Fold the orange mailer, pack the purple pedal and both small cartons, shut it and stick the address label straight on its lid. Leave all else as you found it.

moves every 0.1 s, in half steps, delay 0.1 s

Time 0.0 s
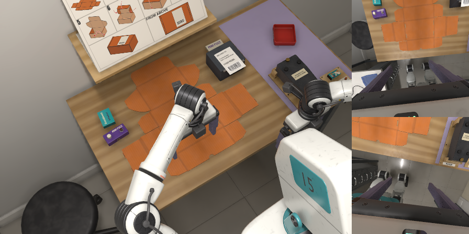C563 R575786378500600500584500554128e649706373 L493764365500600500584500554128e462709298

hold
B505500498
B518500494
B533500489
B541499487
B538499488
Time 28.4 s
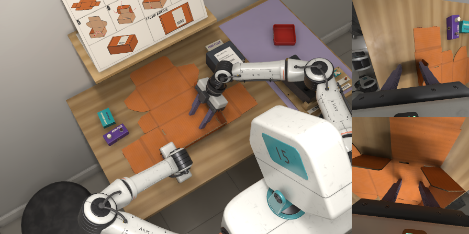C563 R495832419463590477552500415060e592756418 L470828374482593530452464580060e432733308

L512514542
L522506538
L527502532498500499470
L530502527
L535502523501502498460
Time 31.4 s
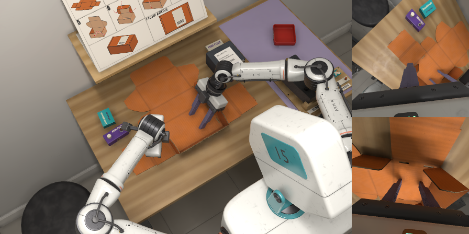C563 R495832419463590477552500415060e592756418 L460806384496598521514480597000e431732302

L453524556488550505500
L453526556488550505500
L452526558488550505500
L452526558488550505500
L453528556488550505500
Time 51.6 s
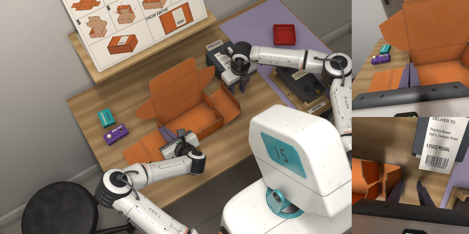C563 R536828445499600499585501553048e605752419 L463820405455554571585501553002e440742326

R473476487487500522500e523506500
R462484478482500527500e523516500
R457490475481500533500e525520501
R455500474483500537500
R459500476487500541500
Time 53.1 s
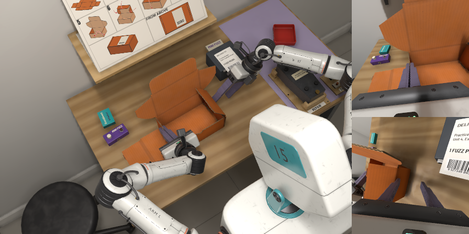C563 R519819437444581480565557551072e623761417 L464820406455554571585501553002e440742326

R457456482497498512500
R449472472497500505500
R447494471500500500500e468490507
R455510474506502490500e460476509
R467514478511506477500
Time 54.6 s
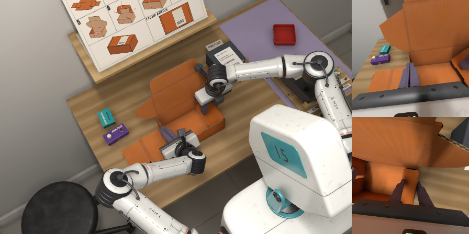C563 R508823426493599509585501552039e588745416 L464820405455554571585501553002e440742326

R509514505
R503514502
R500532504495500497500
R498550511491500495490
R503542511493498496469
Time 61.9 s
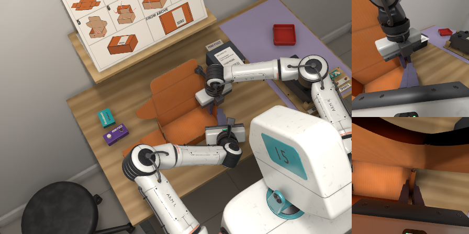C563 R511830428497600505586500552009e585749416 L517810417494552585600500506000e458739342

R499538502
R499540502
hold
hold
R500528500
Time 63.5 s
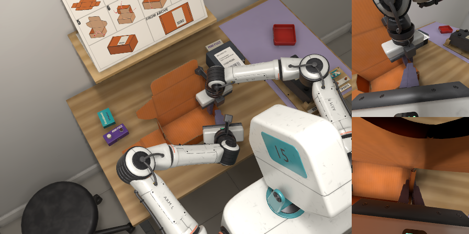C563 R511831429496600507585499552009e586749416 L514805412495558581600500506000e455733338

L419492457489496496500
L412502460481490493500e450474420
L411504462475486492500
L413506463472486493500
L413506463470486492500
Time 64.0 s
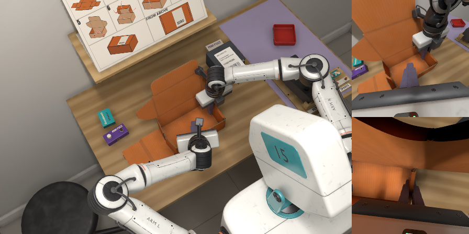C563 R511831429496600507585499552009e586748416 L491803400492570571599497514000e440725316

L411506462470486492500
L413506463470486492500
L412508465470486492500
L412512465470484492500e487506460
L411518466470484492500e488510472
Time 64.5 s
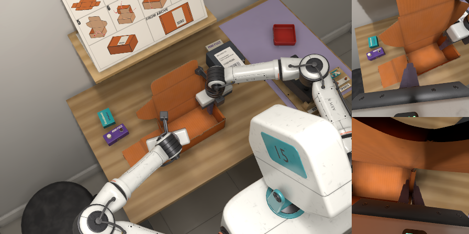C563 R511831429496600507585499552009e586748416 L468804390491587549596494528000e434724298

L412522469470486492500e490514485
L411526471470486492500e491516495
L412526472471486490500e488528500
L412526472472486493500e487534506
L412528472472486493500
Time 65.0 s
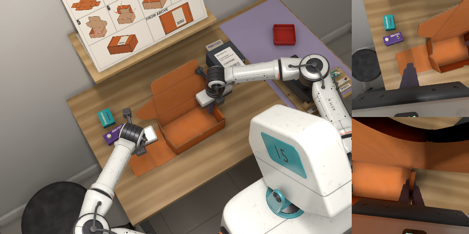C563 R511831429496600507585499552009e586748416 L444809381495597523591495542000e430729294

L418538473470486492500
L430552477472486493500e497536537
L456574488481490496500e493546531
L480584495
L495556501
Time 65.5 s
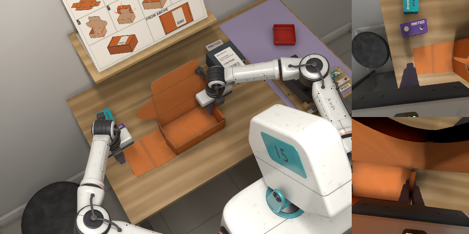C563 R511831429496600507585499552009e586748416 L427823375501600500585499552000e428739301

L498520503499500502500
hold
L499502502
L499506502
L501520503
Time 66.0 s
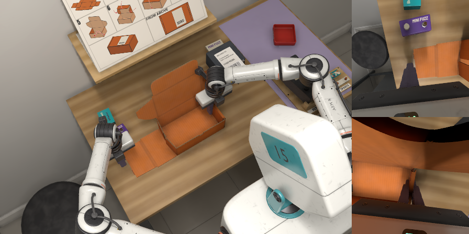C563 R511831429496600507585499552009e586748416 L427828375500600500585500552000e428742303

L502536501
L503534502
L504524505
L508512507
L511506509
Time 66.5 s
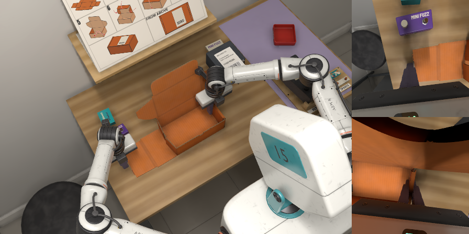C563 R511831429496600507585499552009e586748416 L428834375499600500585501552000e428744304

L516508512
L515506511
L514500508
R498520499 L516492509
L515480511
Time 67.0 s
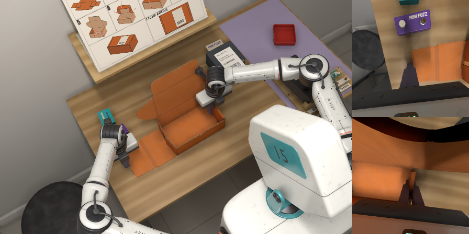C563 R511831429496600507585499552009e586748416 L429834376498600499585502552000e428744305

L517468515
L522462518
L526460520
L531462523
L536464526e509480508
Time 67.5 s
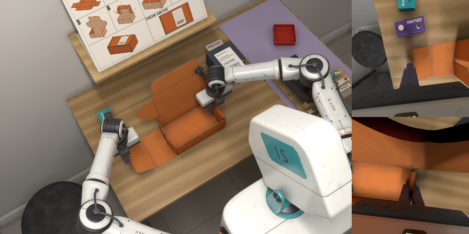C563 R511831429496600508585499552009e586748416 L431824377498600499585503552000e429740305

L542472531506500490500e508486507
L544484532509500484500e502498501
L544502535514502476500e493514491
L537510531520500470500
L529518526524500467500
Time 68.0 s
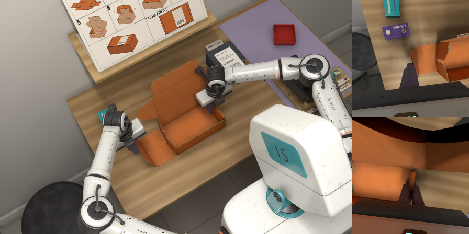C563 R511831429496600507585499552009e586748416 L441819384510599506585488551000e430738307

L518530520522500471500
L507542511
L497548501500500500520
L486546492487500518500
L478540490478500529540
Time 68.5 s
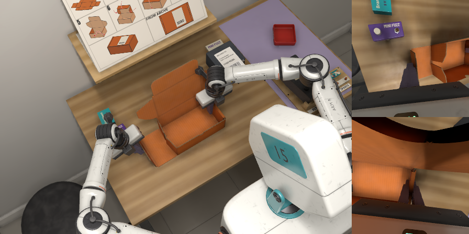C563 R511831429496600507585499552009e586748416 L444828386523596516582472550000e427747302

L475528488479500532540
L475520488481500528535e520476537
L485516494487500518500
L497512501495500509500
L506508506498500503500
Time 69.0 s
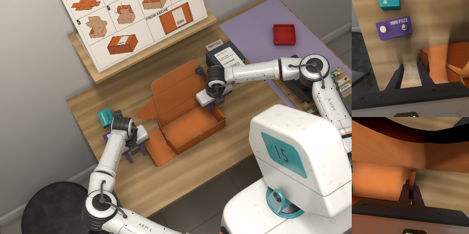C563 R511831429496600507585499552009e586748416 L439834383501600501585499552045e431743312

L514506508
L515506511
L516504512
L513498510
L513490510
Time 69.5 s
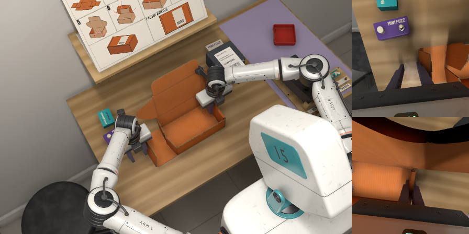C563 R511831429496600507585499552009e586748416 L440834384499600500585501552043e432743314

L513478510
L515470511502500497529
L511468509504500493500
L506468506506500490500
L513472510510500483500
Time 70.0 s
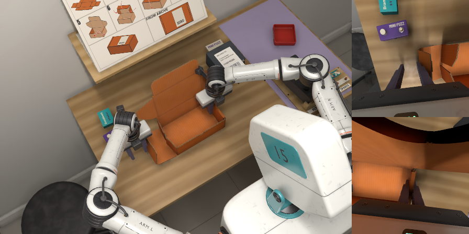C563 R511831429496600507585499552009e586748416 L441827385501600500586499552047e432741313

L530476520516500477500
L544486528519500472500
L551494532521500468500
L549504531525500469500
L539498528530500469500
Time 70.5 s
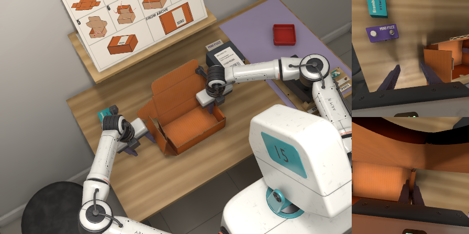C563 R511831429496600507585499552009e586748416 L449821389523596516582472549072e429743306

L535498523531502472500e484528456
L531498523529502475500
L517498515518502485500
L504500505
L501500503501500498500
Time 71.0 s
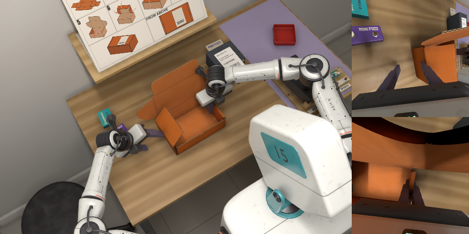C563 R511831429496600507585499552009e586749416 L456821394542584535575446539072e425751297

hold
L501500503501500498500
L508486507505500491500
L518472513511500485500
L528462519511500485500
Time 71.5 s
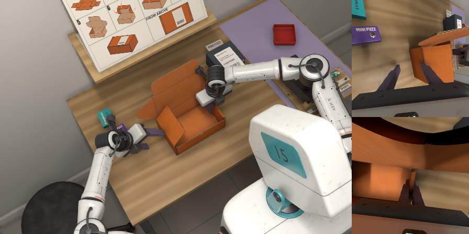C563 R511831429496600507585499552009e586749416 L457819395545581538572442538072e425752296

L539458525506502490500
L546472532
L550494534500500500500
L543508530494498510500
L533516522485498521500e523456555
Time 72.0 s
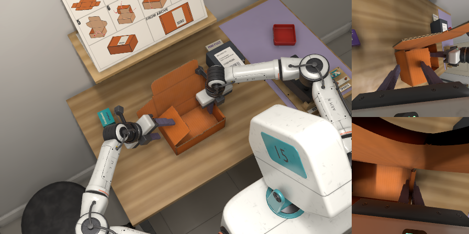C563 R511831429496600507585499552009e586749416 L469812402549577540570437535072e426751300

L524522514480496530500
L514524508478496533497
L508528502479496532500
L507530500481496528488
L505534499482496527500
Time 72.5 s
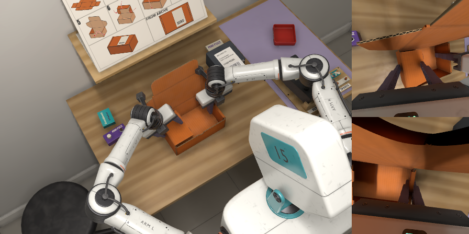C563 R511831429496600507585499552009e586749416 L472816404522594526582468547063e434739315

L506536497483498525485
L500534496482498527500
L502534497483496525490
L493540491485498517490
L496530495494500506488
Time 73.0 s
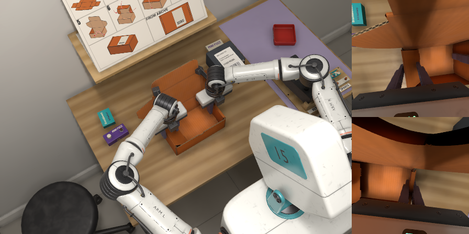C563 R511831429496600507585499552009e586749416 L471822402495599511585499553042e445732328

L495518497
R499520495496500500517 L497512498499500497500
L497528505496500495500
R499516495 L497546510493500496490
R499490502 L492542502495500497490
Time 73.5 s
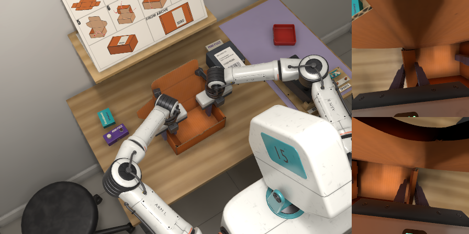C563 R511833428497600506585500552026e586749416 L469827402495600507585501553026e446734330

R499464502 L492522498499500497490e497506501
R500434500 L490510494500500500477
R501418498 L491506495
R501412498
R500416493502498501474
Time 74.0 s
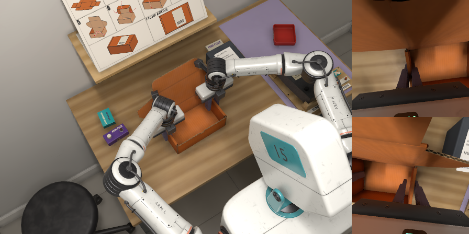C563 R511818428496600506585500552026e587744416 L468830402496600506585500553008e446736331

R489432468512490512500e525456494
R478454443524484523500e538456494
R462474434528480528500
R448486435528478528500
R437494438528478528500
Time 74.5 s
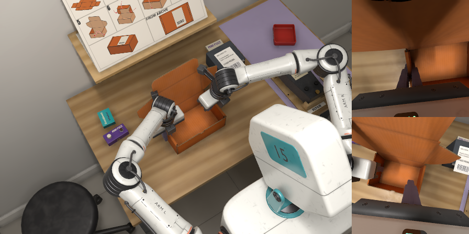C563 R505804416478595521578504563000e593733414 L468830401496600506585500553008e446736331

R435498441527478530500
R433500444527478530500
R433502444528478531500
R431502443528478531500
R432504446527478530500
